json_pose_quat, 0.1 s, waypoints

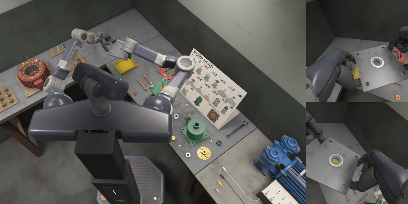R 602 -41 277, 7 18 -98, 95 -32 1, 32, tips 16 13 124, 15 78 126, 6 43 75, -10 40 66, -21 39 59. L 642 87 281, -12 -43 -89, -96 27 0, 30, tips 7 -18 123, 13 -83 125, 6 -44 73, -10 -40 65, -22 -39 59. Base. Camera -454 -243 1466, 52 5 -86, 4 -100 -3
{"right": {"position": [0.602, -0.041, 0.277], "rotation": [0.053, -0.808, -0.581, -0.084], "gripper": 0.032, "thumb": [0.016, 0.013, 0.124], "index": [0.015, 0.078, 0.126], "middle": [0.006, 0.043, 0.075], "ring": [-0.010, 0.040, 0.066], "little": [-0.021, 0.039, 0.059]}, "left": {"position": [0.642, 0.087, 0.281], "rotation": [0.184, 0.586, -0.777, 0.140], "gripper": 0.030, "thumb": [0.007, -0.018, 0.123], "index": [0.013, -0.083, 0.125], "middle": [0.006, -0.044, 0.073], "ring": [-0.010, -0.040, 0.065], "little": [-0.022, -0.039, 0.059]}, "base": [0.000, 0.000, 0.000]}

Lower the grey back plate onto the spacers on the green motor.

{"right": {"position": [0.601, -0.029, 0.284], "rotation": [0.059, -0.804, -0.584, -0.094], "gripper": 0.033, "thumb": [0.034, 0.015, 0.123], "index": [0.017, 0.080, 0.126], "ring": [-0.010, 0.039, 0.066], "little": [-0.022, 0.040, 0.059]}, "left": {"position": [0.633, 0.071, 0.283], "rotation": [0.187, 0.575, -0.784, 0.142], "gripper": 0.031, "thumb": [0.016, -0.016, 0.124], "index": [0.016, -0.079, 0.125], "little": [-0.022, -0.040, 0.059]}, "base": [-0.020, 0.015, -0.108]}
